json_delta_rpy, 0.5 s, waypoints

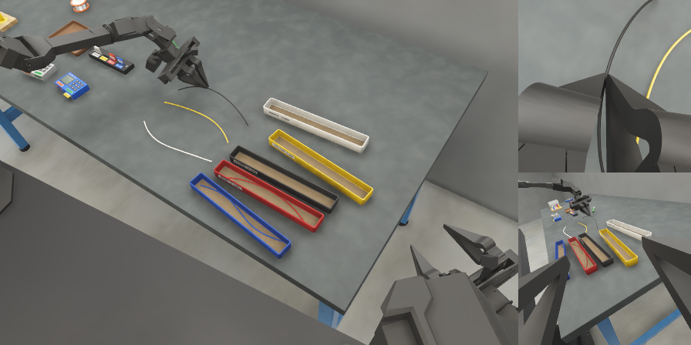R 329 -493 192, 53 84 -12, 85 -53 3, 66. L 602 158 48, 6 -60 -80, -100 -7 -2, 3. Camera -56 -451 850, 47 34 -81, 48 -87 -9

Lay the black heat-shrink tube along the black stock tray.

{"right": {"position": {"x": -0.1, "y": 0.1, "z": 0.1}, "rotation": {"roll": 0.1, "pitch": -0.1, "yaw": 0.0}}, "left": {"position": {"x": -28.3, "y": -41.3, "z": 81.5}, "rotation": {"roll": -6.7, "pitch": -4.9, "yaw": -3.1}}}
